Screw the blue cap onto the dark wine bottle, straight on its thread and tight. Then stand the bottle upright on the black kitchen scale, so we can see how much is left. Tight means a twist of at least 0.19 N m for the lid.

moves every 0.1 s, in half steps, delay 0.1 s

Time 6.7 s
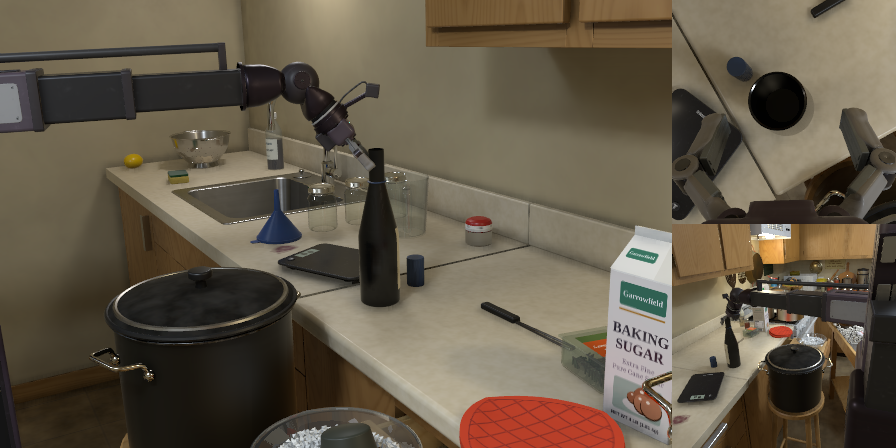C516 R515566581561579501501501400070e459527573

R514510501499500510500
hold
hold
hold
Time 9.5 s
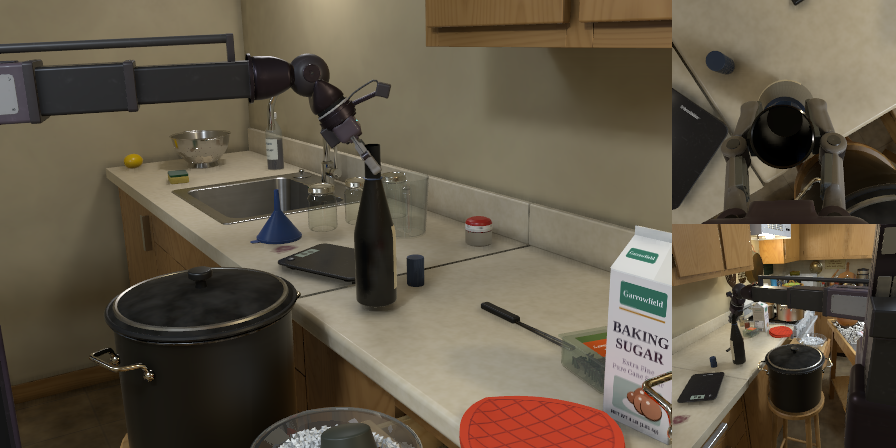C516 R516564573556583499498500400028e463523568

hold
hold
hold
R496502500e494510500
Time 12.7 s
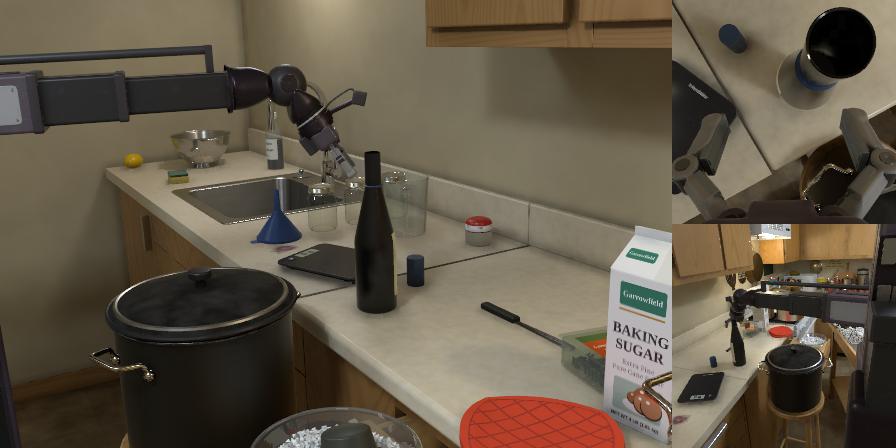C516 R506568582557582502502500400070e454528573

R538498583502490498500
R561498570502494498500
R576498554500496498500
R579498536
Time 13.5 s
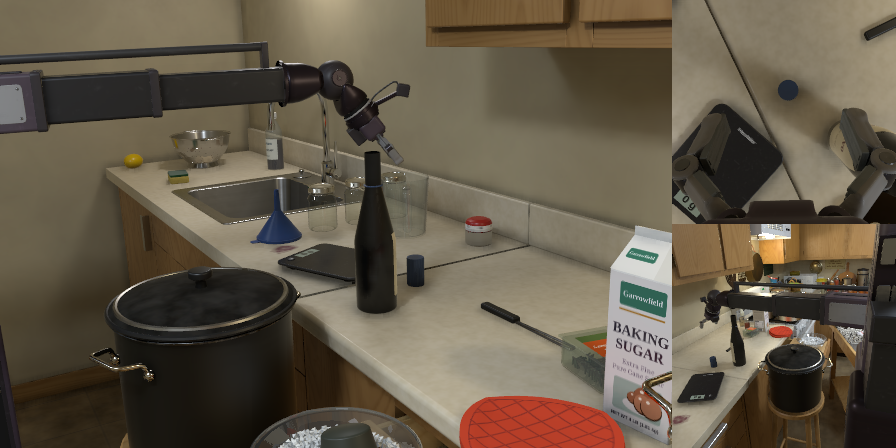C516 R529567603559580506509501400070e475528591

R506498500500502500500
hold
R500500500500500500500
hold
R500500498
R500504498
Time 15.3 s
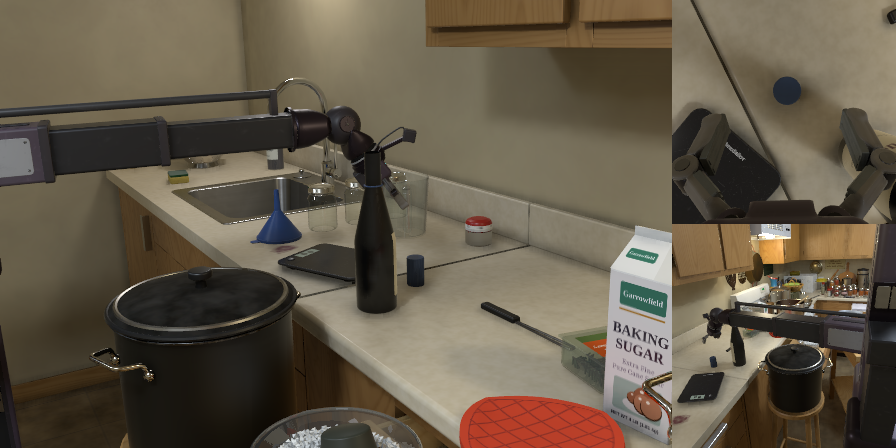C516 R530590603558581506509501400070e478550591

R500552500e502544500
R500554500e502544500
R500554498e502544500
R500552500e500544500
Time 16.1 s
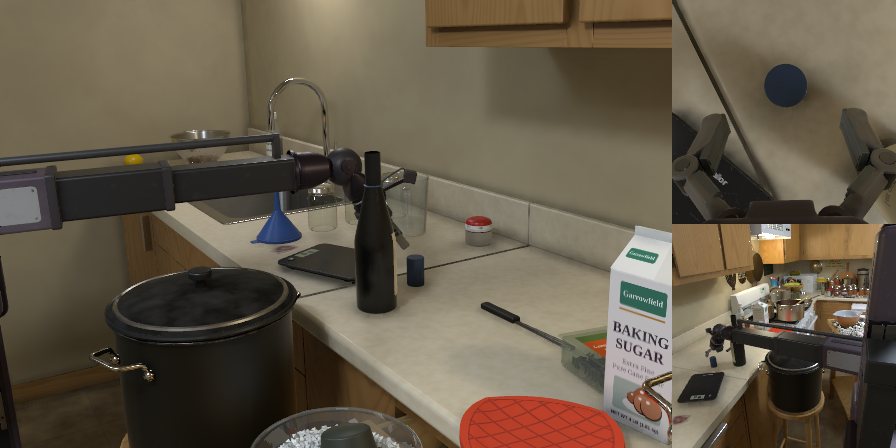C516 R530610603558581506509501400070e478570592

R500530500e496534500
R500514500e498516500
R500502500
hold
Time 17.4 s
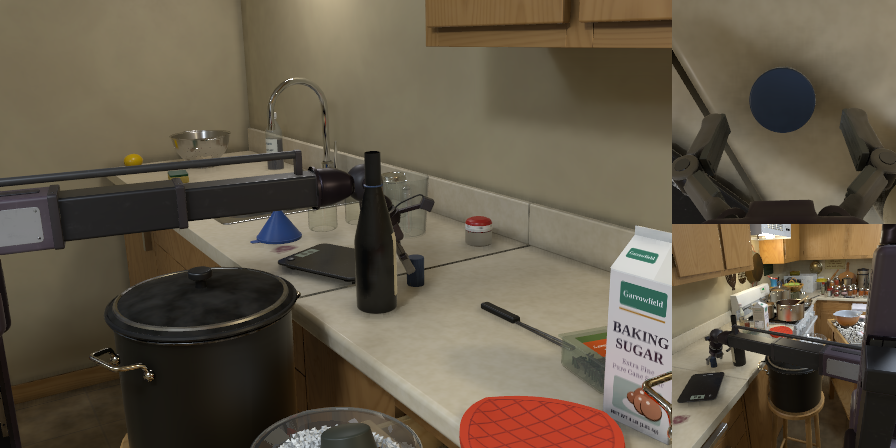C516 R533622603539592504508500400070e490577593

R518516501497500538483
R508512501497500534500
R502506500496500530500
R500502500498500522500
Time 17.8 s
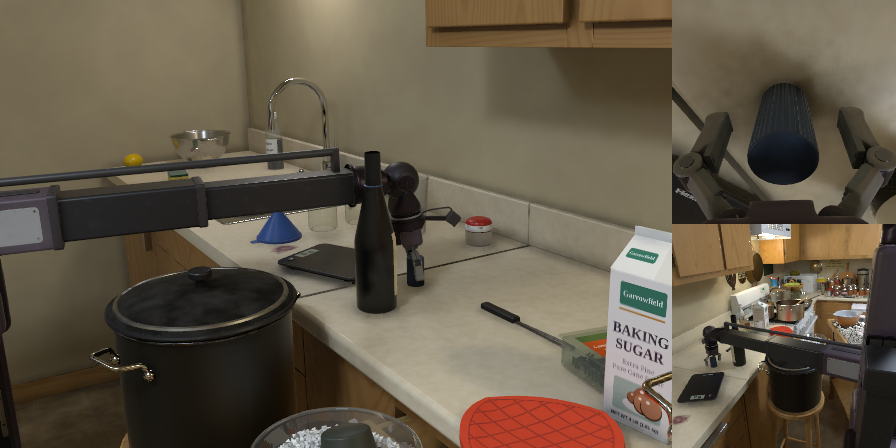C516 R536626603512599502508501400063e506577594

R500500498499500512500
R498500498500500506500
hold
hold
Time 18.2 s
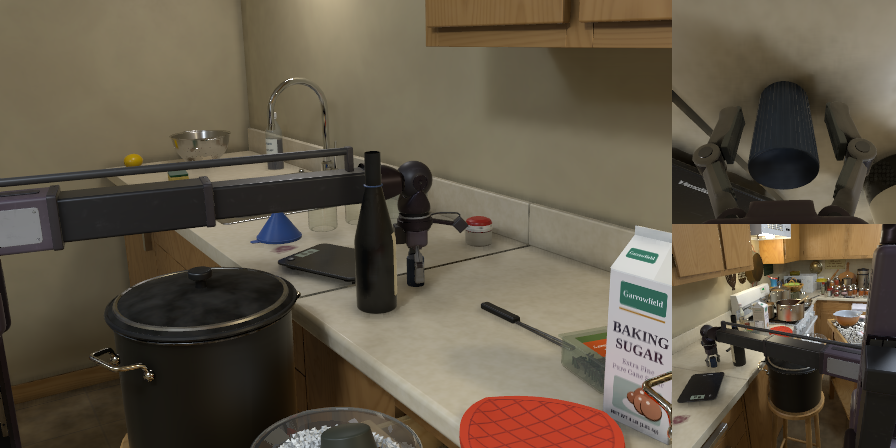C516 R536626603501600501508501400053e512577595

R500500500500500500460
R500500500500500500460
R500500500500500500460
R500500500500500500460
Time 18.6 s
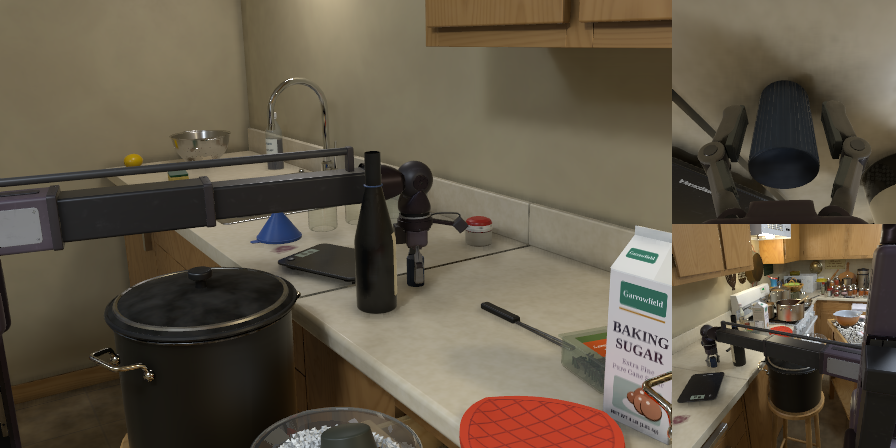C516 R536626603500600501508501400044e512577595

R500500500500500500467
hold
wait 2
R500498500
R500492500
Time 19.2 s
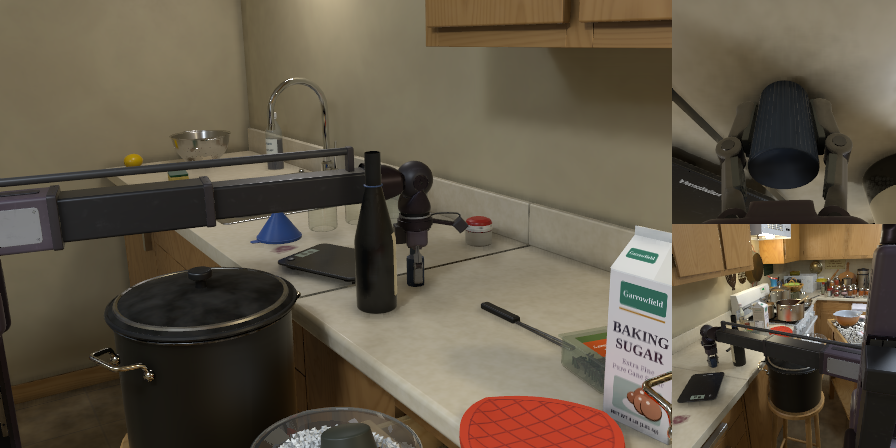C516 R536626603500600501508501400033e512577595

R500484500e500484500
R500476500e500476500
R500468500e500468500
R500460498e500462500
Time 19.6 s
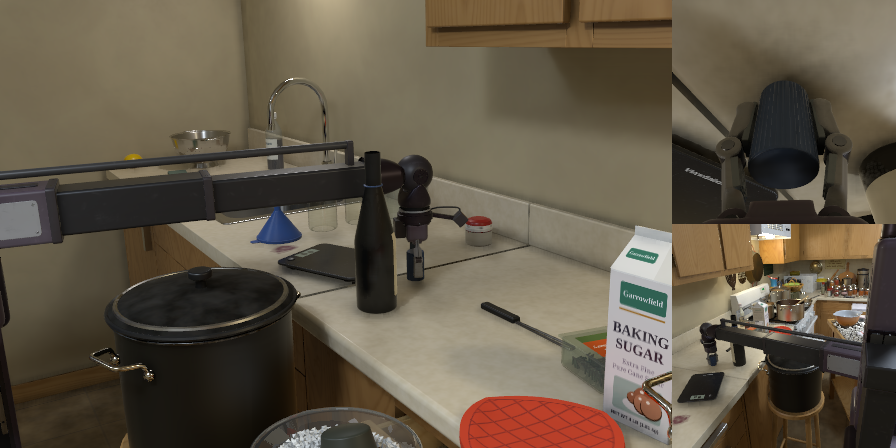C516 R536622603500600501508501400033e512574595

R500452498e500458500
R500446500e500456500
R500442500e500456502
R500444500e500456500
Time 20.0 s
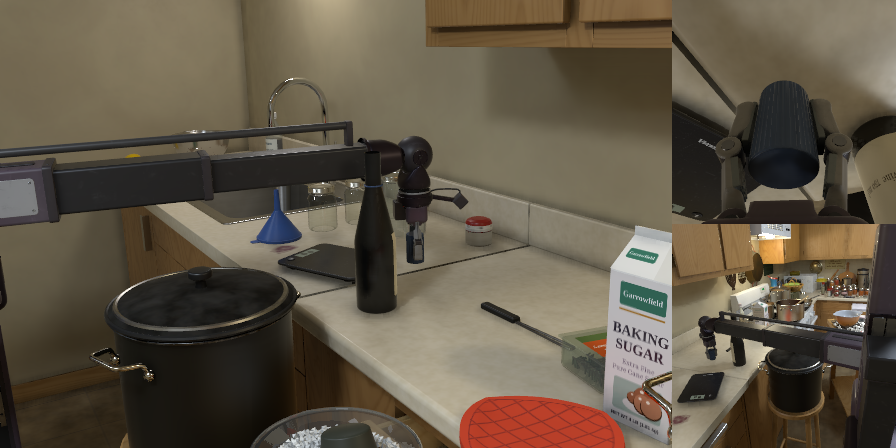C516 R536613603500600501508501400033e512565595

R500442500e500456500
R500440500e500456500
R500442500e500456500
R500442498e500456500
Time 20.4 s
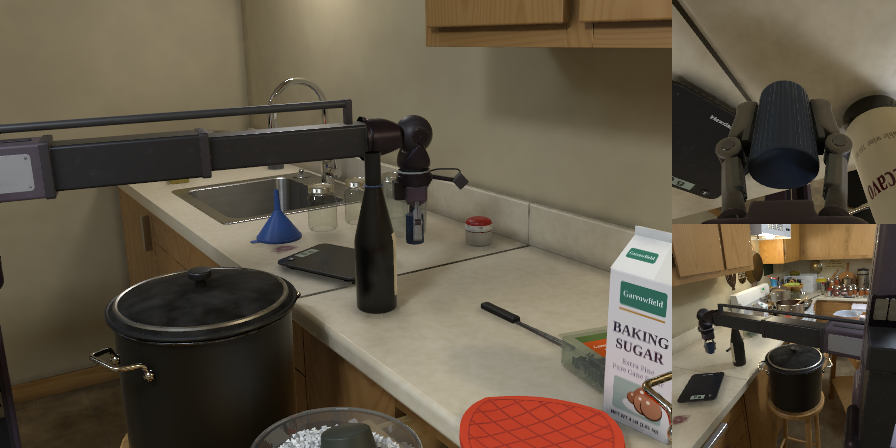C516 R536603603500600501508501400033e512555595

R500442498e500456500
R500442500e500456500
R500442500e500456502
R500442500e500456502
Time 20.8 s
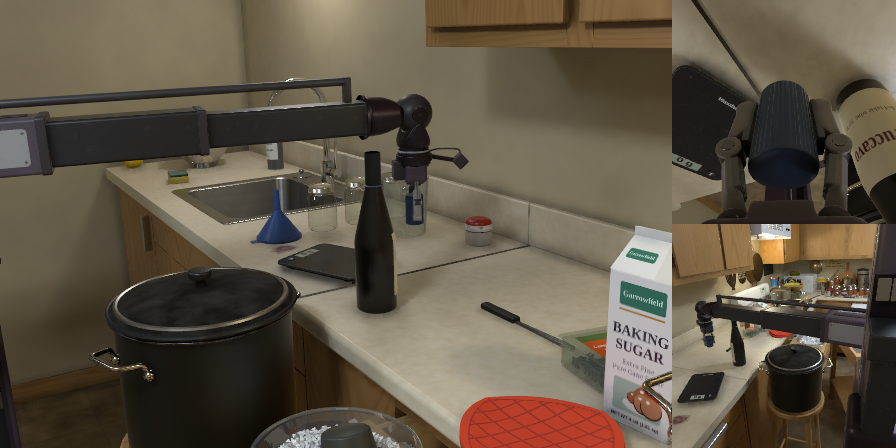C516 R536593603500600501508501400033e512545595

R500442500e500456500
R500442500e500456500
R500442500e500456500
R500442500e500456500
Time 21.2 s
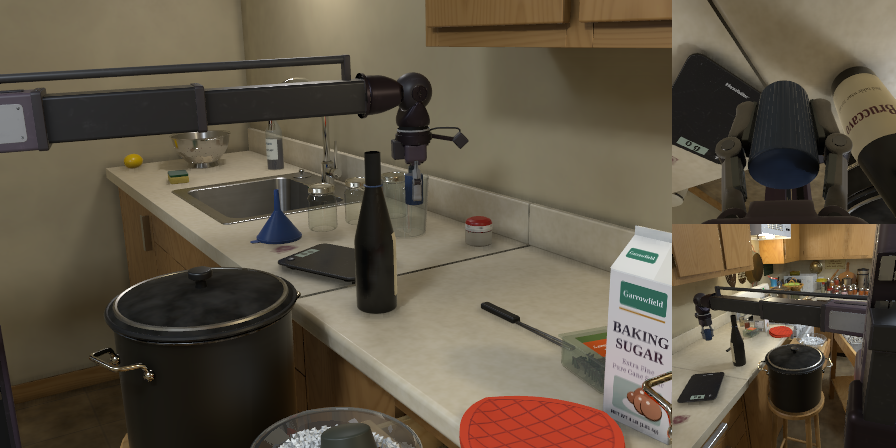C516 R536583603500600501508501400033e512535595

R500442498e500456500
R500440498e500456500
R500442500e500456500
R500442500e500456502
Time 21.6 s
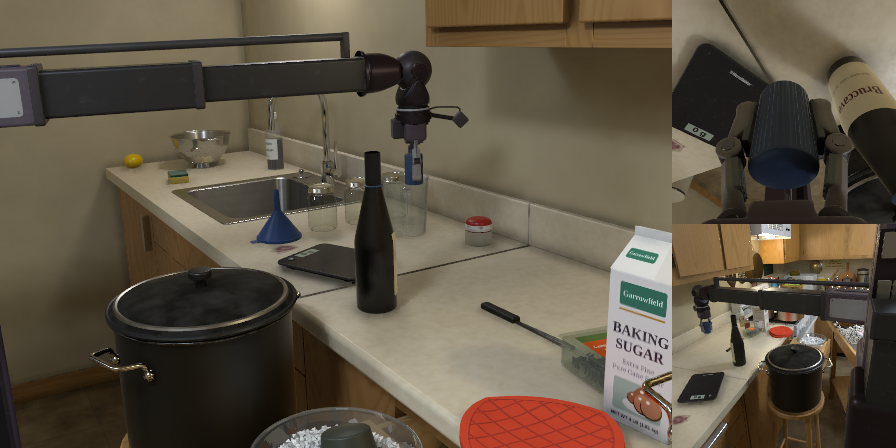C516 R536573603500600501508501400033e512525595

R500442500e500456500
R500440500e500456500
R500440500e500456500
R500442500e500456500
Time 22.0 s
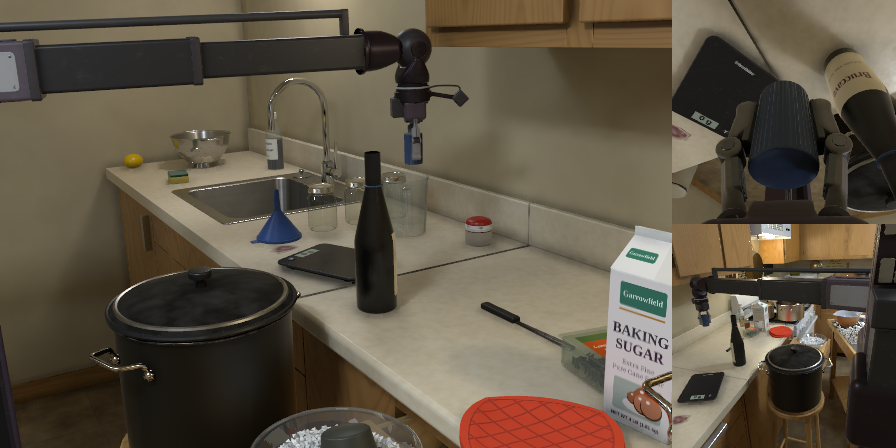C516 R536563603500600501508501400033e512515595

R500442498e500456500
R500446498e500456500
R500452500e500456500
R500462500e500462502
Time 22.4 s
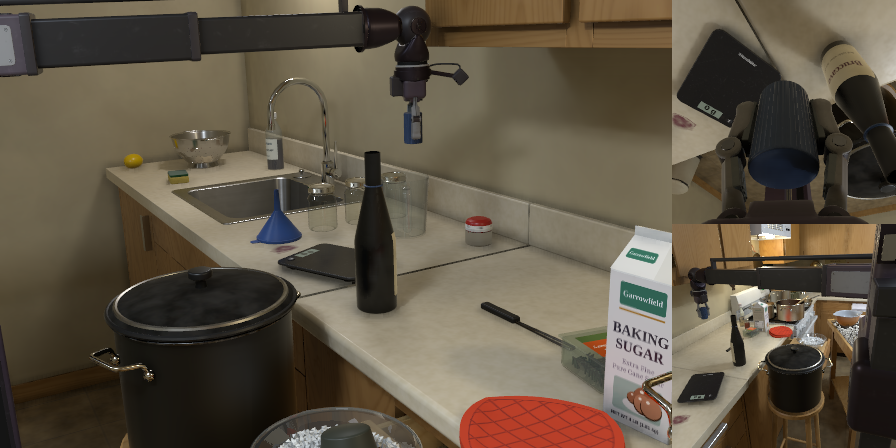C516 R536553603500600501508501400033e512505595

R500474500e500476500
R502488500e500488500
R502496500
hold
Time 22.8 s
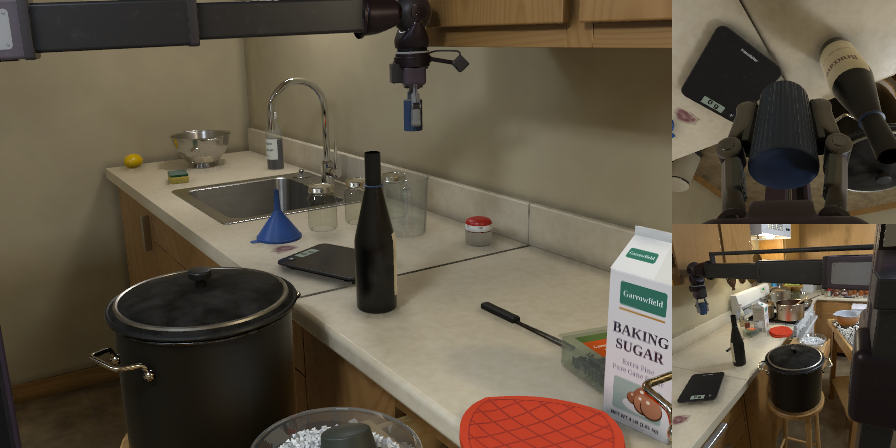C516 R536548603500600501508501400033e512499595

hold
R498498498
R495498490
R489500481500502500500
R477500466500504500500
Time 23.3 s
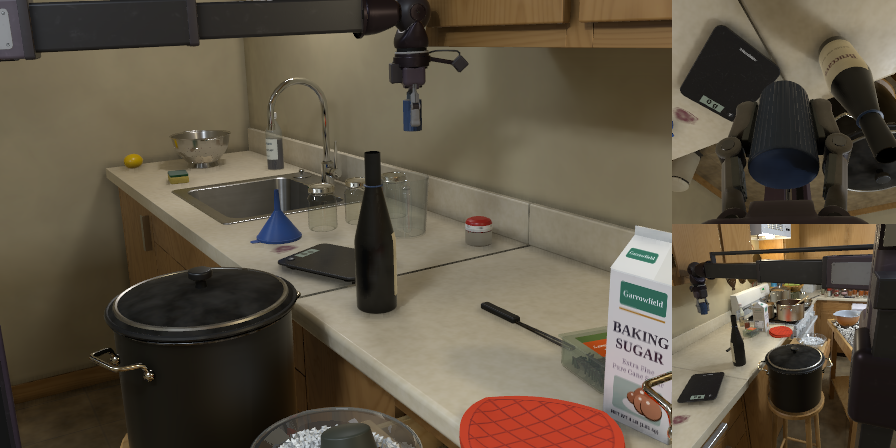C516 R536548602500600501508501400033e511499594

R466500450500504500500
R457498437500506500500
R453498429500508500500
R448500426500508500500
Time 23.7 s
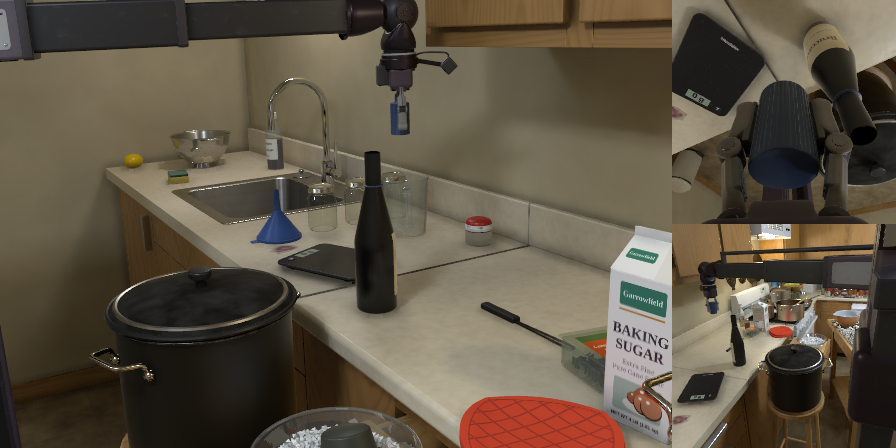C516 R528548591500600501504501400033e504499585

R449500430498506500500
R455500441498506500500
R466498454500504500509
R478500470500502500500
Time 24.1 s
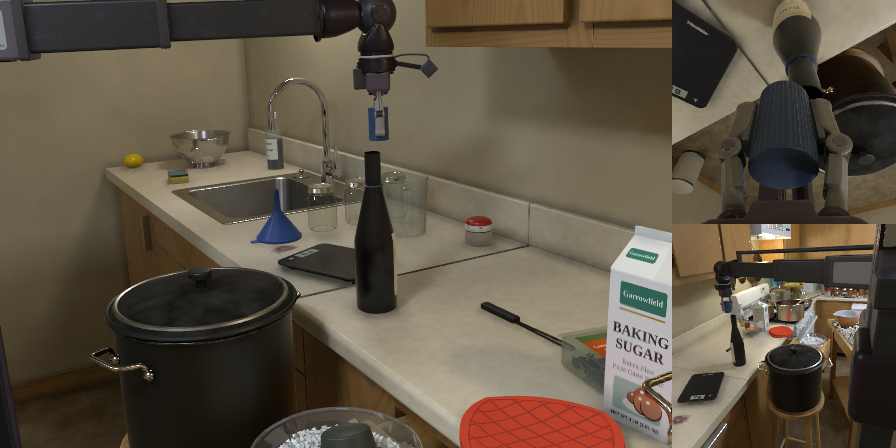C516 R518548577501600500499500400033e493499572

R487500481500502500500
R493500490
hold
hold
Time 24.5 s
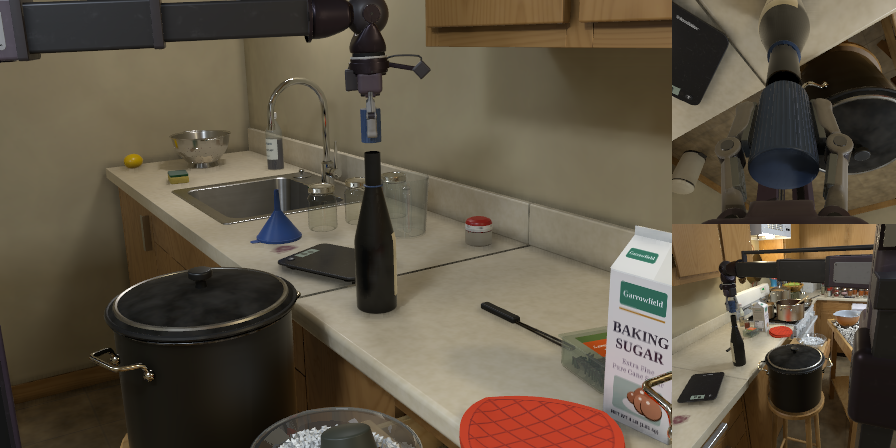C516 R515548573501600501498501400034e490499568

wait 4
R502498500
hold
R502500500
hold
R500500500
R500500500
R500510500e500510500
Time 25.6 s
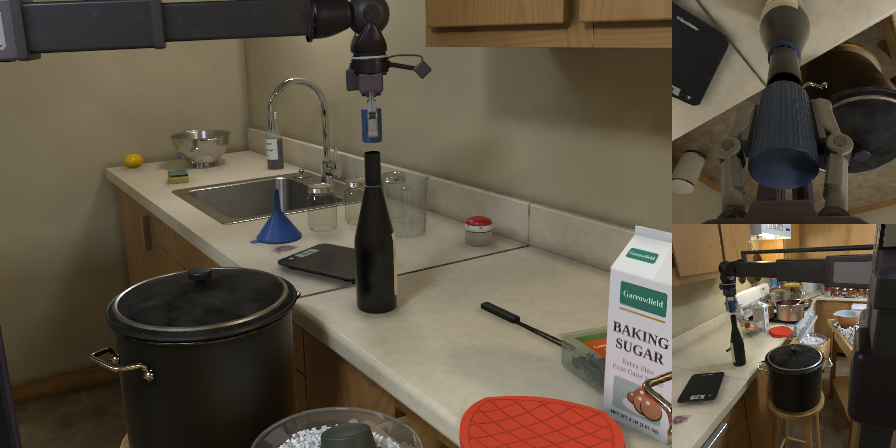C516 R515548574501600501498501400034e490499568

R500526500e500526500
R500536500e500536500
R500534500e500534500
R500522500e502522500
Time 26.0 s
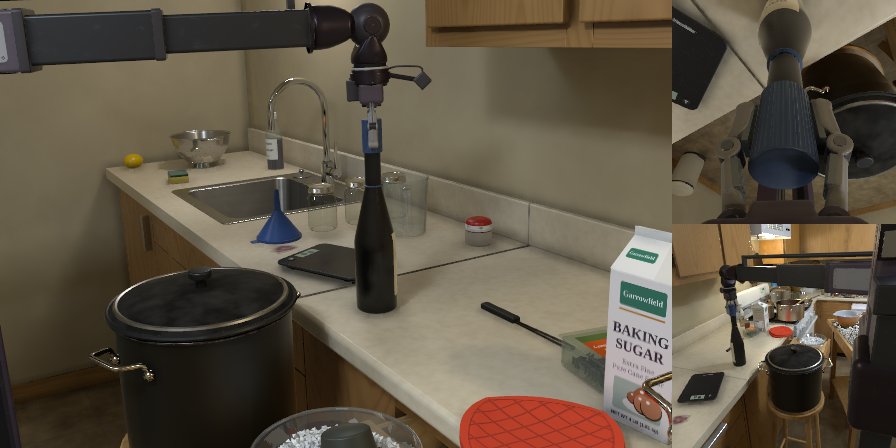C516 R515554574501600501498501400034e490504568

hold
hold
hold
R500504498
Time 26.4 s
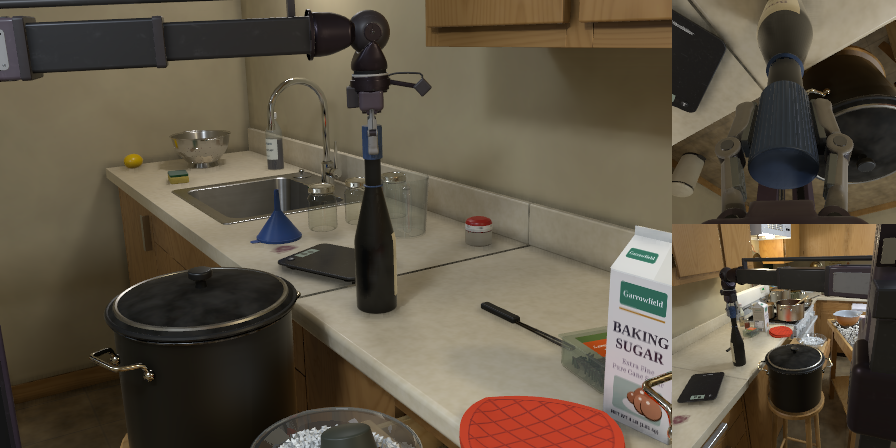C516 R515555574501600501498501400034e490507568

R500518498e500520500
R500536500e502534500
R500546500e502544502
R500544500e502544500
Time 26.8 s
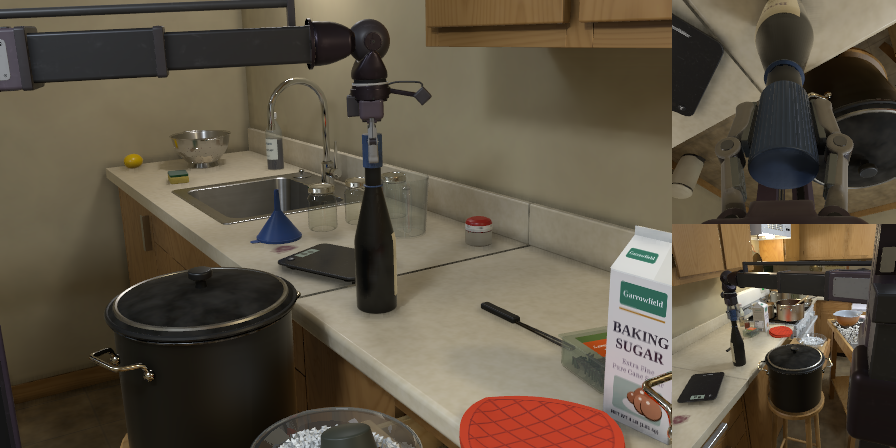C516 R515561574501600501498501400034e490510568

R500530500e502530500
hold
hold
hold
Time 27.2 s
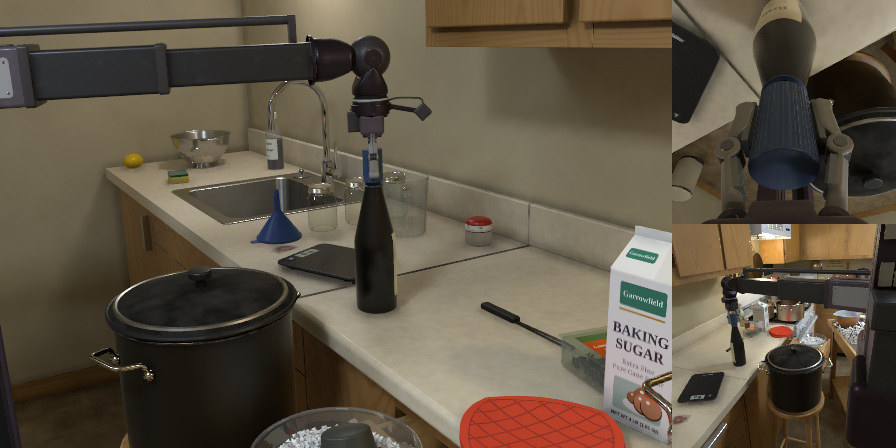C516 R515566574501600501498501400034e490517568

hold
hold
R500504500
R500516500e502516500
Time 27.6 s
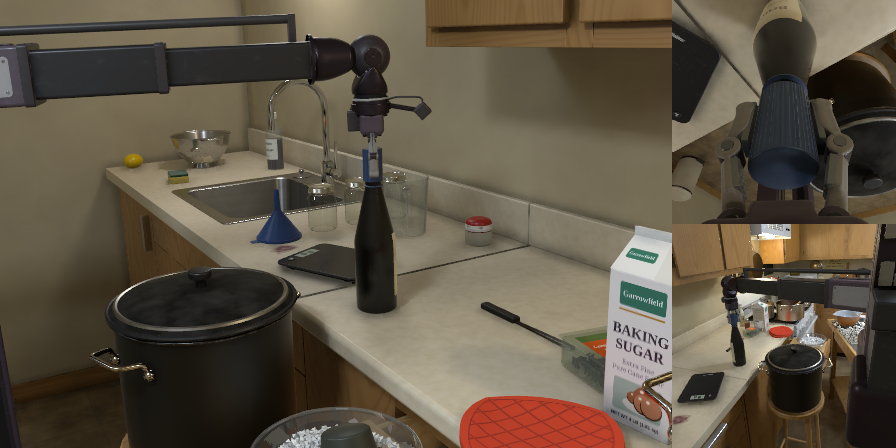C516 R515566574501600501498501400034e490517568

R500522500e502522500
R500518500e502518500
hold
hold
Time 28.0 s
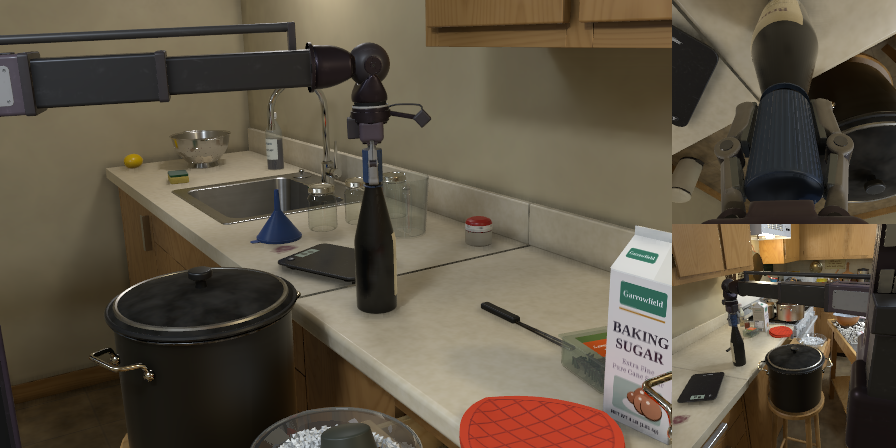C516 R515569574501600501498501400034e490520568

hold
R502502500500500500490
hold
hold
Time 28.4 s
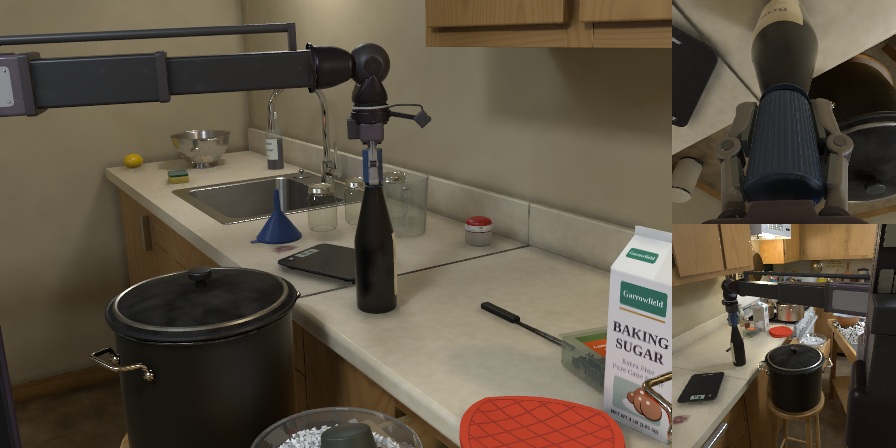C516 R515569574501600501498501400034e490520568

hold
hold
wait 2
R502504500
hold
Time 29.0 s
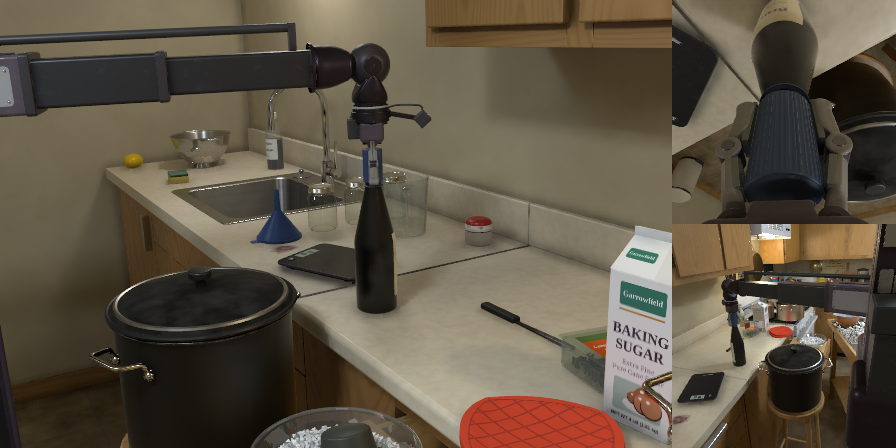C516 R515569574501600501498501400033e490520568

hold
hold
hold
R502504500500540502500
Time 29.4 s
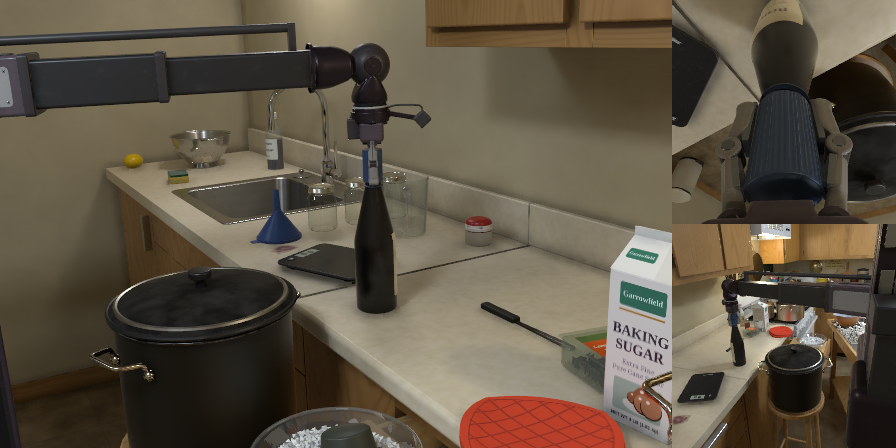C516 R515569574501600501498501400033e490521568

R502504500500578502500
R502504500500594500500
R504504500502596500500
R504504502502598500500
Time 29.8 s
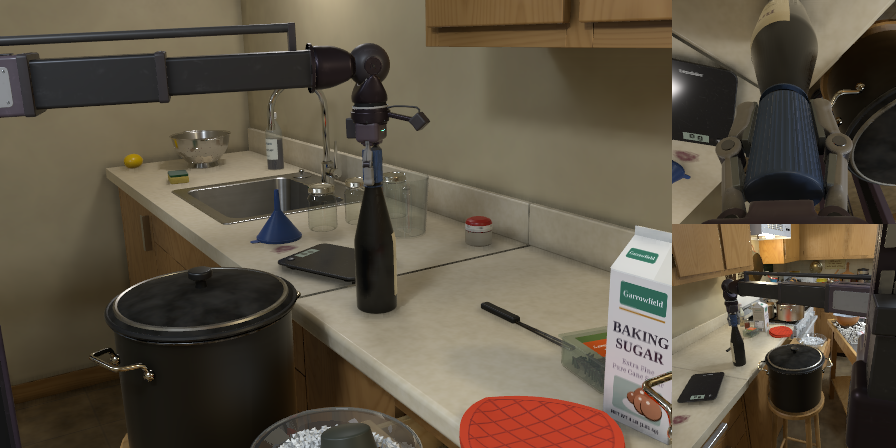C516 R515569573501600500455501411033e490521568

R502504502502598500500
R502504502502596500500
R504504502502596500500
R504504502502596500500
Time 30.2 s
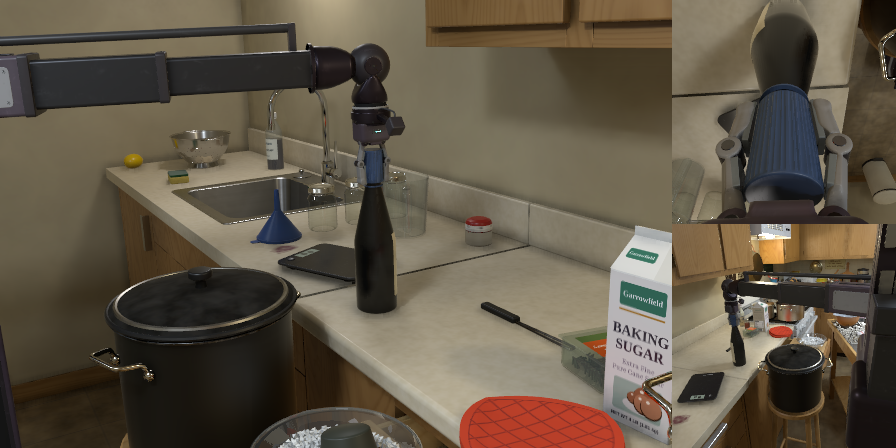C516 R515569573500600500407500462033e490521568

R504504502502596500500
R504504502502596498500
R504502502502598498500
R504502502504598498500
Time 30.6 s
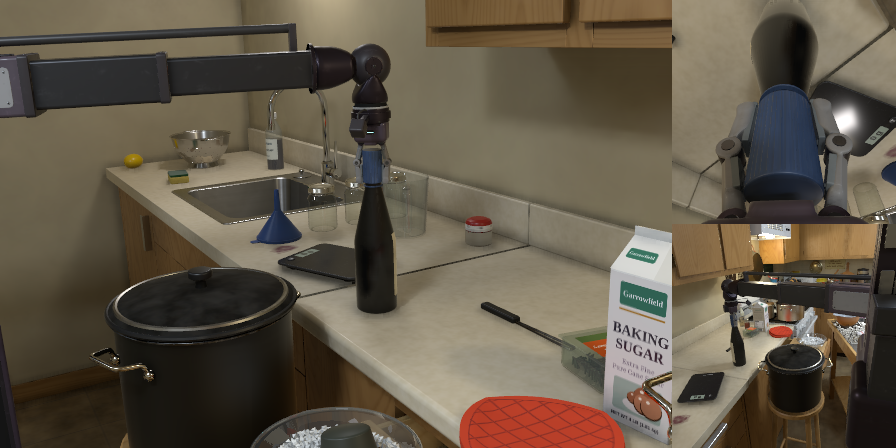C516 R515569573500600499405500531033e490521568

R504502502502596498500
R504502502502596498500
R504502502502596498500
R504502502502596496500
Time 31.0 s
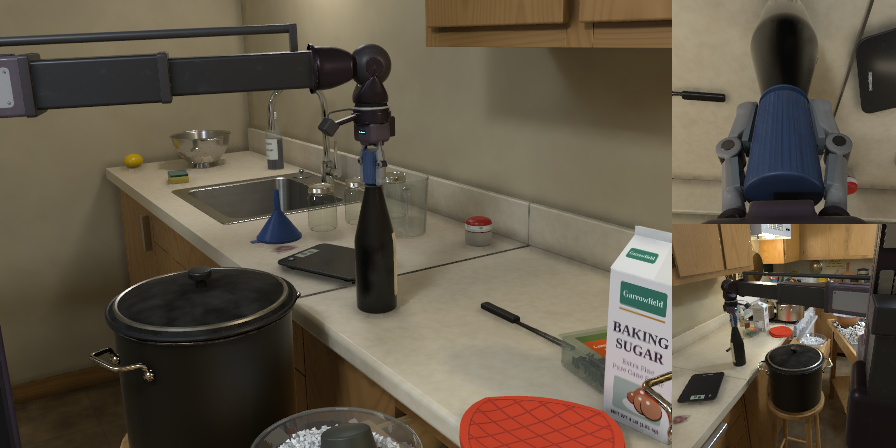C516 R515569573499600500448500586033e491521568

R504502502502596496500
R506502500502598496500
R506502500502598498500
R504500500500582498500
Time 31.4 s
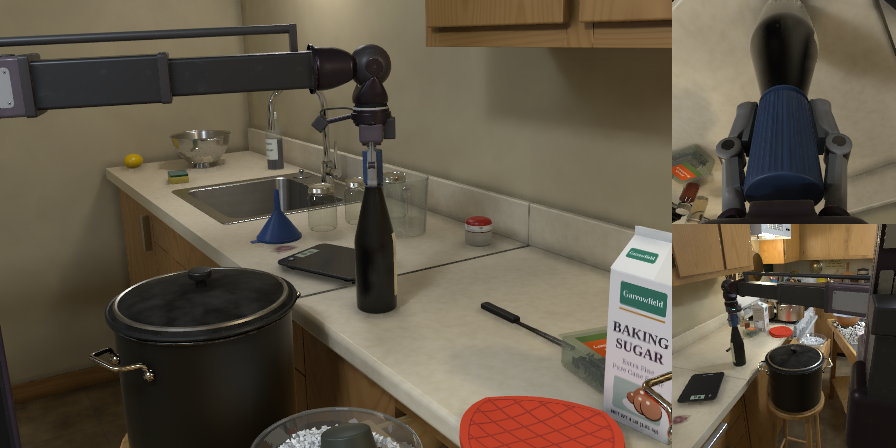C516 R515570573499600500516500599033e490521568

R504500500500546496500
hold
hold
hold
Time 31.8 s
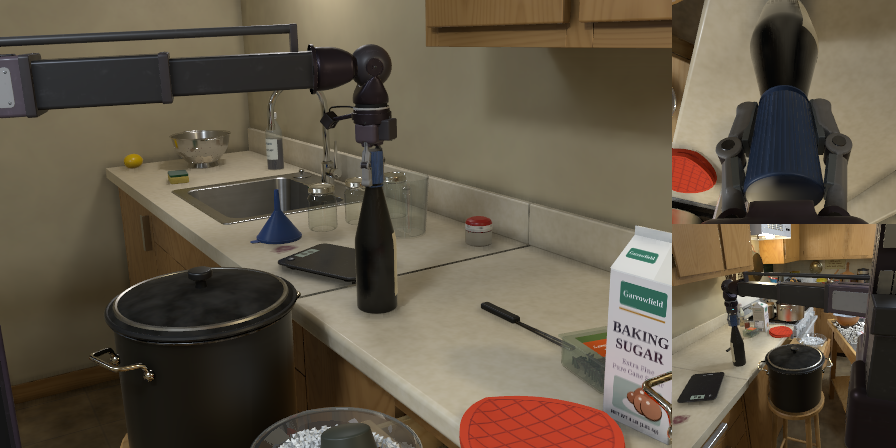C516 R515570574499600501552500585033e490521568

R502502500
R502504500
R502506500
hold
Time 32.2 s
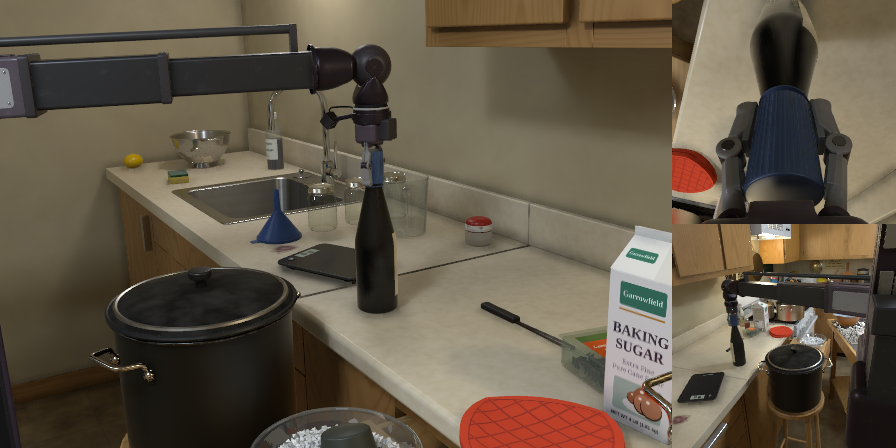C516 R515570574500600501552500585033e491521568

R504506500
hold
hold
R504504500500506500500
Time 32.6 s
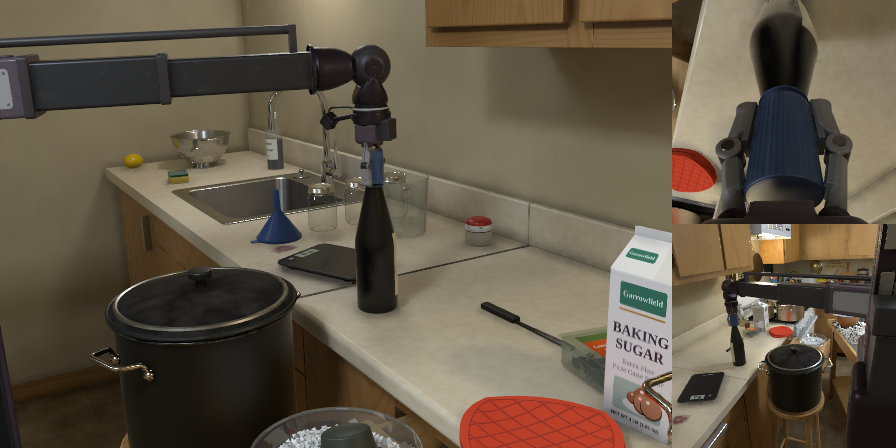C516 R515570574500600501552499585033e491522568

R504504500500540500500
R504504500500578500500
R504504500500596500500
R504504500502598500500
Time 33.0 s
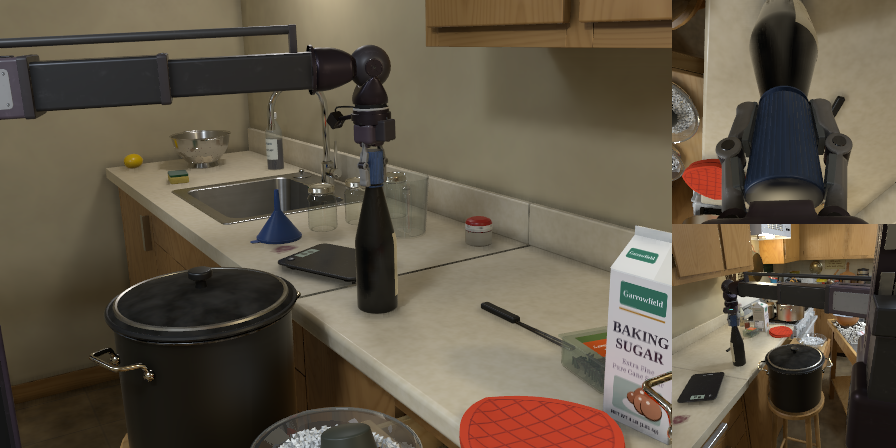C516 R515570574500600500574500567033e491522568

R504504500502584500500
R504504500500564500500
R504504500500550500500
R504504500502546500500
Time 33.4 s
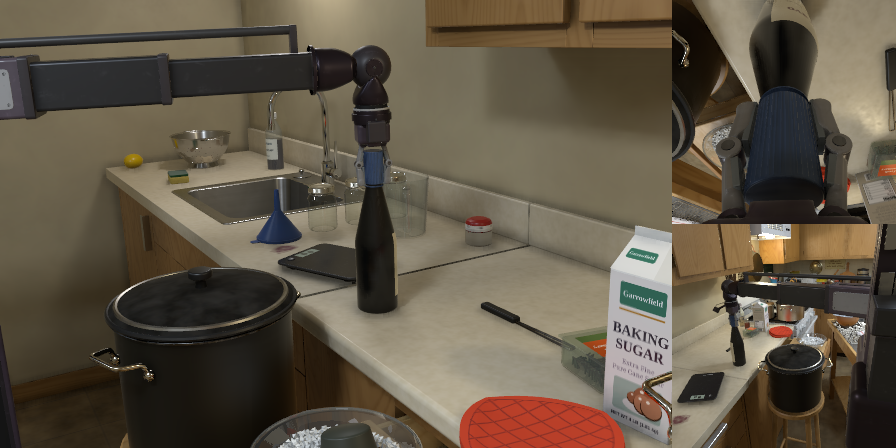C516 R515570574500600500599500513033e491522568

R504502500502546498500
R504502500500546498500
R502502500502544500500
R502502500502544498500
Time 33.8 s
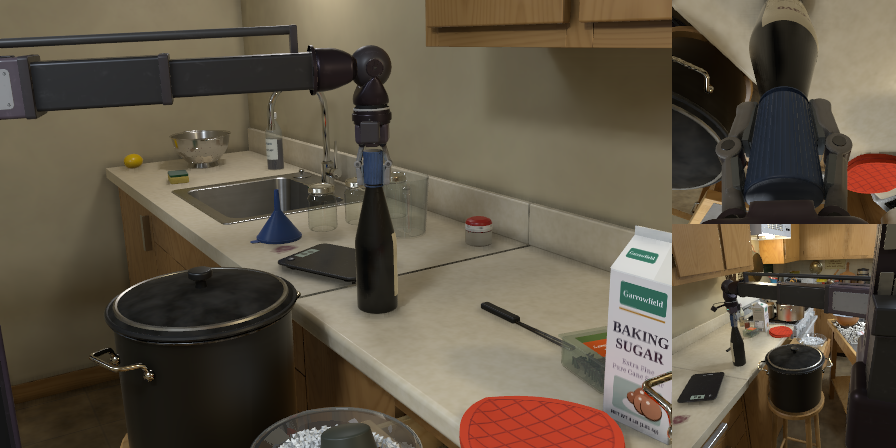C516 R515570574500600500598500481033e491522568

R502502500500546498500
R504502502502546498500
R504502502502544498500
R504502500500544498500
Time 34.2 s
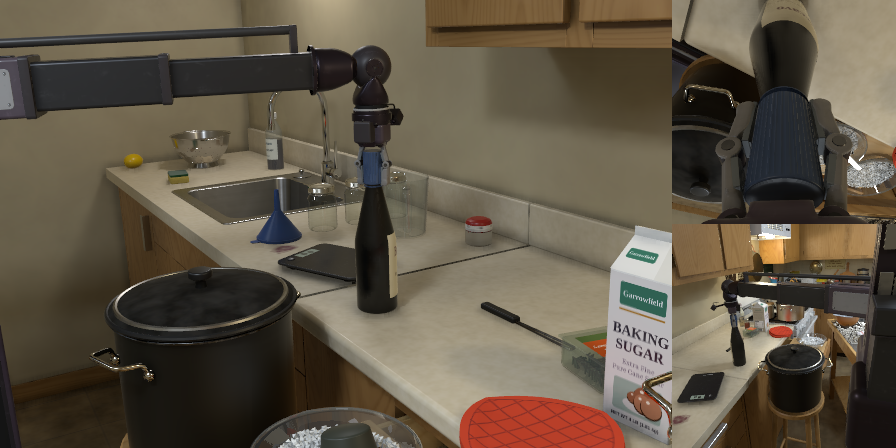C516 R515570574500600500587500450033e491522568

R502502500500534498500
hold
hold
hold
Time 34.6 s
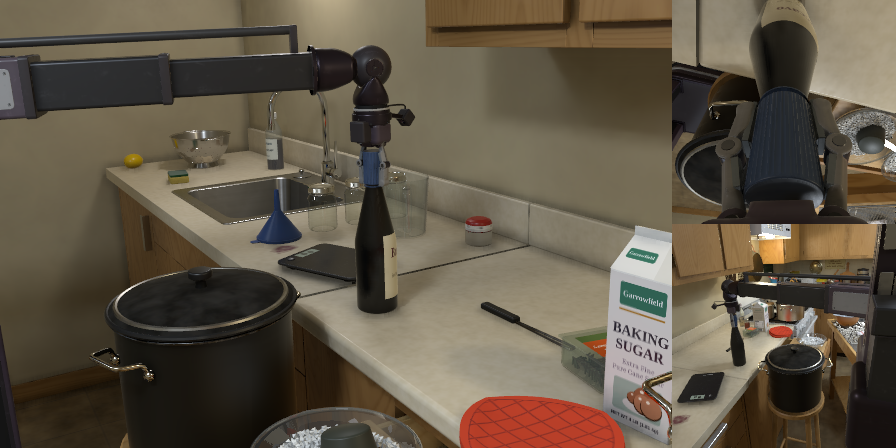C516 R515570573500600500573500432033e491521568

hold
R502504500
R502506500
hold
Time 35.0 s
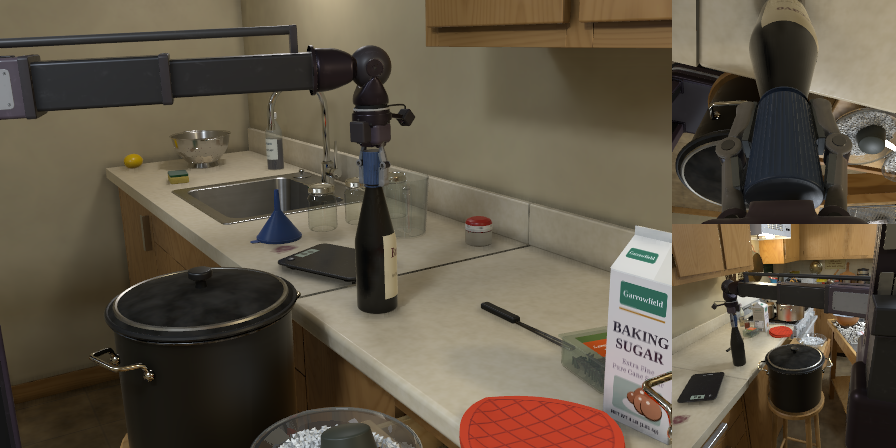C516 R515570573500600500573500432033e491522568

R504506502500502500500
hold
hold
hold
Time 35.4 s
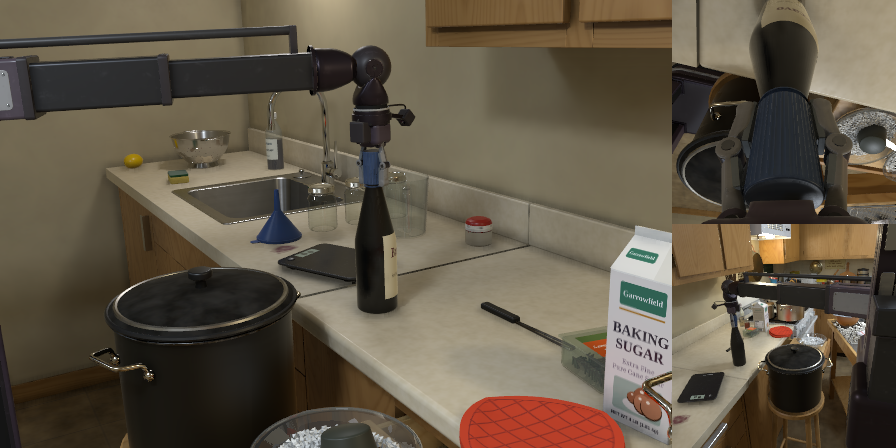C516 R515570573500600500573500432033e491522568

R504504500500516500500
R504504500500532500500
R504504502500540498500
R506504502500540498500
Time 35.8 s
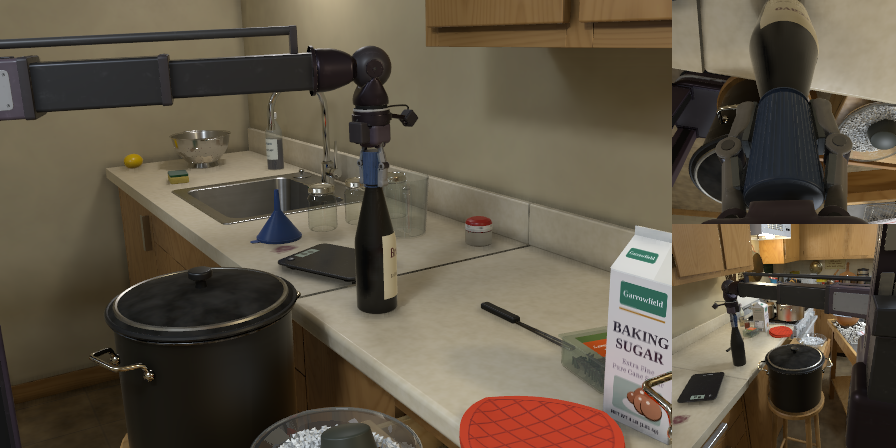C516 R515570573500600500565500424033e491522568

R506504502500540500500
R506504502500538498500
R504504500500524498500
R504504500500510500500
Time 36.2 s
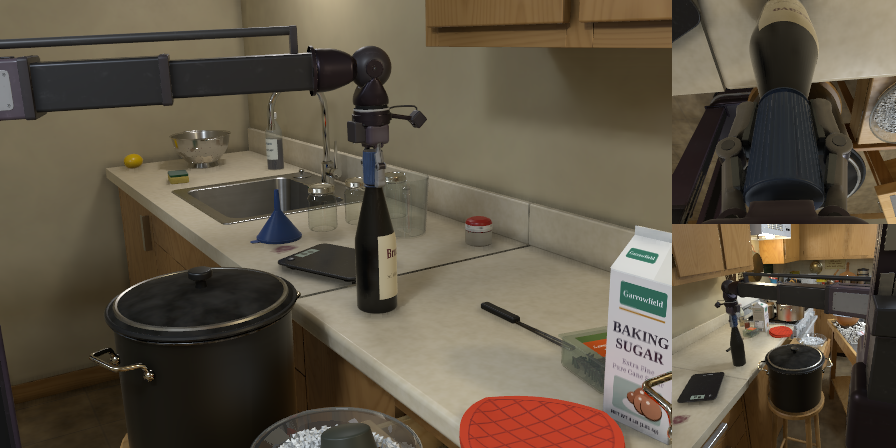C516 R515570574500600500541500409033e491522568

hold
hold
R506502500
R506494500e498490498
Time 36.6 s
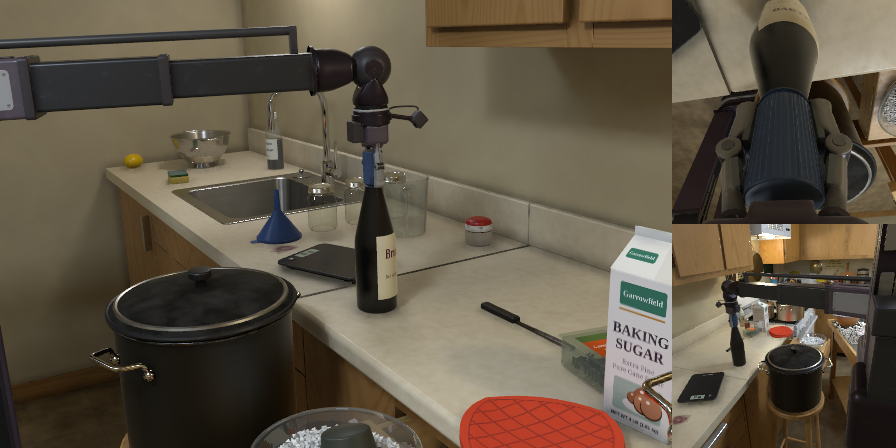C516 R515570574500600500537500407033e491522568

R504476500e498474500
R500458500e498460500
R492450499e498456500
R494460498e498464498
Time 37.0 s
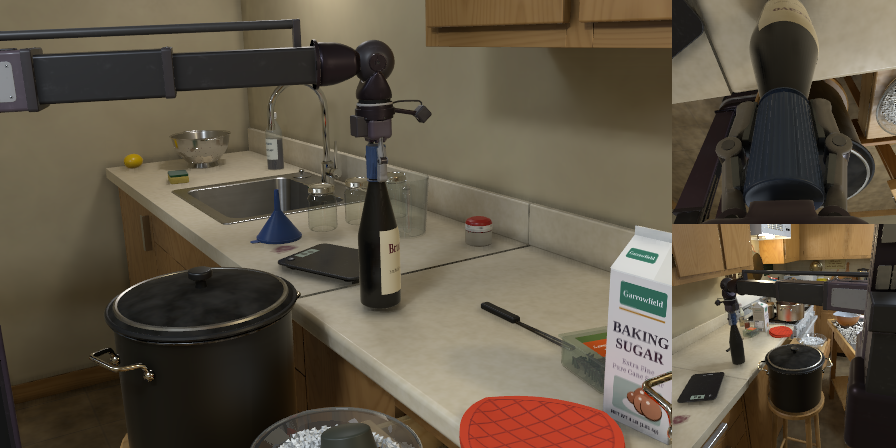C516 R516566574500600500537500407033e491517568

Re500482498
R502496500
hold
hold
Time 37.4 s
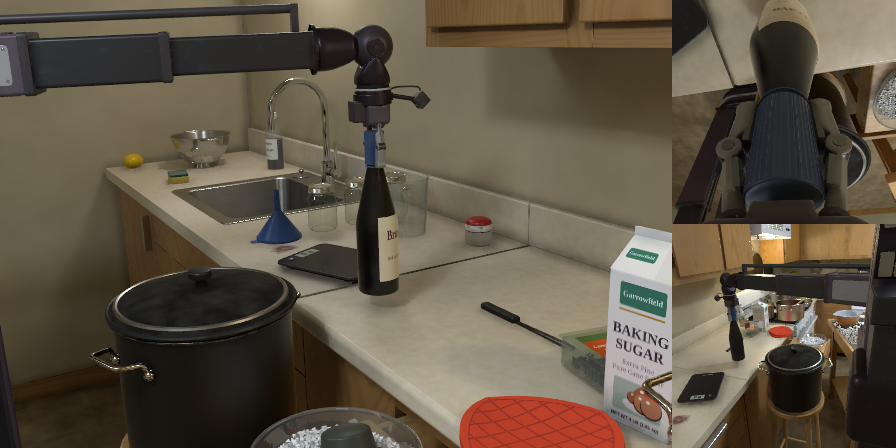C516 R516562574500600500537500407033e491513568

hold
R497496508500498500500
R493496519
R487498537500494500500
